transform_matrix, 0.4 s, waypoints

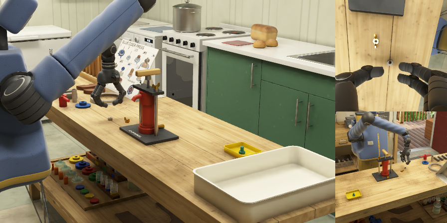R 558 230 72, -1 -2 -100, -100 -7 1, 32, tips 0 -28 159, 15 26 160, -15 26 161. Camera -332 -1966 742, 46 84 -28, 88 -48 0
matrix: 0.069 -0.998 -0.011 0.558 -0.998 -0.068 -0.016 0.230 0.015 0.012 -1.000 0.072; gripper: 0.032; thumb: 0.000 -0.028 0.159; index: 0.015 0.026 0.160; middle: -0.015 0.026 0.161

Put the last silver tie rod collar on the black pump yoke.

matrix: 0.068 -0.998 -0.005 0.559 -0.998 -0.068 -0.007 0.231 0.006 0.005 -1.000 0.001; thumb: 0.000 -0.028 0.158; index: 0.015 0.026 0.161
